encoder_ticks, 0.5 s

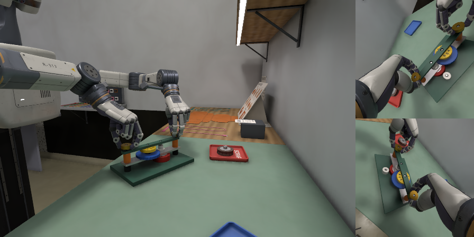R joints 93 38 -98 121 53 -74 79, 510 -72 923, 0 0 -100, 98 19 0, 23, tips 15 28 124, 24 64 126, 7 68 125, -10 40 57, -21 41 52. L joints 82 36 -81 86 86 -57 -7, 626 88 922, 0 1 -100, -58 82 0, 22, tips 16 -28 124, 24 -64 125, 6 -66 125, -10 -41 57, -22 -42 51. Torso joints 638. Base. Camera 781 -603 1121, -20 96 -20, 98 20 0
3110,2484,937,3423,2653,1207,2947,23,15,28,124,24,64,126,7,68,125,-10,40,57,-21,41,52,2976,2458,1130,3028,3032,1398,1973,22,16,-28,124,24,-64,125,6,-66,125,-10,-41,57,-22,-42,51,638,0,0,2048

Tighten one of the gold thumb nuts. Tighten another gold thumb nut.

3096,2335,959,3348,2695,879,3378,9,15,29,124,24,63,126,7,66,125,-9,41,58,-21,41,52,2955,2349,1212,2774,3284,1161,1343,8,16,-29,124,24,-63,125,6,-65,125,-10,-41,57,-21,-42,51,637,0,0,2048
